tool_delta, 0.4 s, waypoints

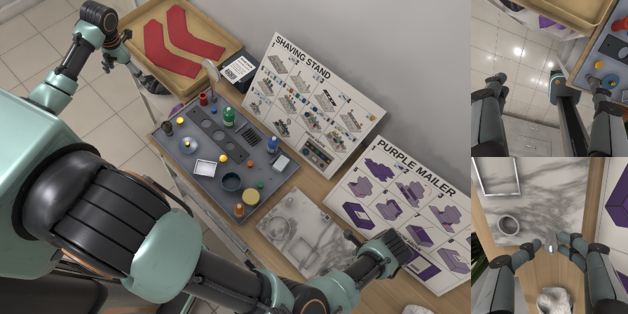R 335 964 112, 0 100 0, 72 0 70, 25, tips 0 -21 146, 12 21 147, -12 20 146. L -355 843 674, 0 100 0, 88 0 -47, 126, tips 0 75 145, 12 -74 147, -12 -74 147. Base. Camera 1032, 0 91 41, 100 0 0

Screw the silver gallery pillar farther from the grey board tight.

R497501501500500394501t500499500i500501500m500501500 L500500500500500500500 B500500500
